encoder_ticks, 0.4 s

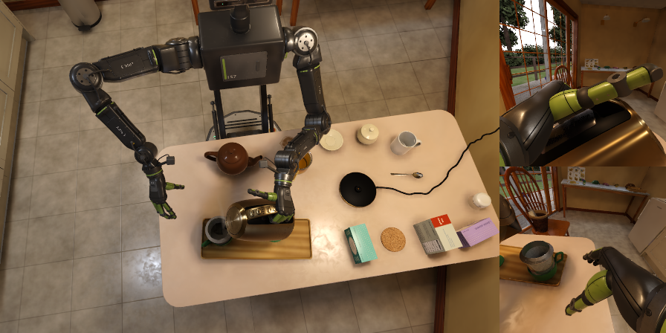R joints -52 114 23 114 30 -22 118, 505 -309 171, 19 45 -87, 94 -33 4, 96, tips 15 -12 123, 21 106 124, 4 106 125, -13 107 122, -28 104 102. L joints 42 12 -37 96 2 -52 74, 648 6 274, 53 -58 -62, -85 -32 -42, 17, tips 123 -5 34, 21 -36 69, 5 -38 64, -9 -36 58, -23 -42 64. Torso joints 420. Base. Camera 836 -70 1335, -35 4 -94, 13 99 -1
1455,3340,2310,3341,2394,1803,3396,96,15,-12,123,21,106,124,4,106,125,-13,107,122,-28,104,102,2526,2186,1626,3139,2068,1454,2895,17,123,-5,34,21,-36,69,5,-38,64,-9,-36,58,-23,-42,64,420,0,0,2048

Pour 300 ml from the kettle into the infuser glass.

1453,3338,2312,3342,2391,1802,3397,96,15,-12,123,21,106,124,4,106,125,-13,107,122,-28,104,102,2576,2163,1573,3131,2018,1373,2844,19,123,-4,34,22,-39,62,6,-40,59,-9,-38,55,-23,-42,63,420,0,0,2048
